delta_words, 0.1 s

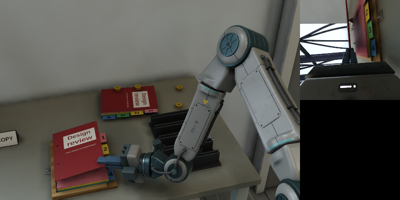R -154 767 761, -96 15 25, 16 99 4, 2. Base. Camera 848, -1 59 81, 100 2 0

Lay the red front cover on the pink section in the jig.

R left 1 down 3 tipaway 0 close 2 B500500500
